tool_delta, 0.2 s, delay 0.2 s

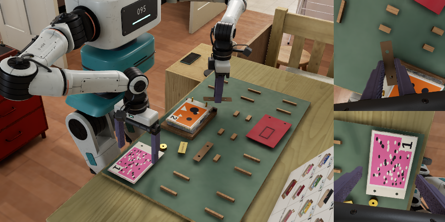R -80 784 872, 0 100 0, -84 0 54, 119. L 199 752 1137, 1 100 0, -3 0 -100, 23. Base. Camera 844, 1 58 81, 100 -1 0

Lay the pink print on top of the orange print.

R500500500500500500500 L442487501500498556490 B500500500
